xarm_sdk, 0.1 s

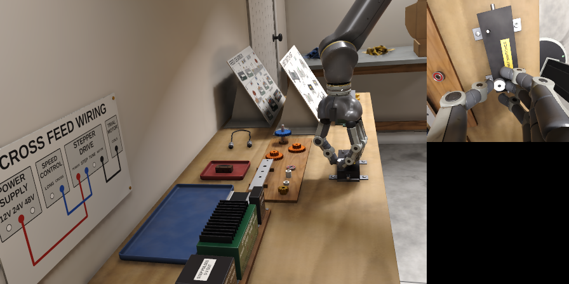R 468 -69 59, 0 0 -100, -99 -16 0, 20, tips 0 -20 176, 30 13 176, 0 24 179, -30 13 177. Base. Camera -36 990 520, 64 -70 -32, -76 -64 -11
arm.set_servo_cartesian([468.0, -68.8, 58.9, 179.8, 0.0, -80.5])
arm.set_gripper_position(112)
arm.move_thumb(0.0, -19.8, 175.6)
arm.move_index(30.3, 13.0, 176.2)
arm.move_middle(0.0, 23.6, 178.8)
arm.move_ring(-30.3, 13.2, 176.8)
base.move(0.0, 0.0, 0.0)

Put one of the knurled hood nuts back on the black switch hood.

arm.set_servo_cartesian([467.8, -69.2, 56.8, 179.8, 0.1, -82.5])
arm.set_gripper_position(27)
arm.move_thumb(0.0, -13.2, 173.5)
arm.move_index(30.3, 12.4, 176.2)
arm.move_middle(0.0, 12.6, 175.8)
arm.move_ring(-30.3, 13.1, 176.9)
base.move(0.1, 0.0, 0.0)
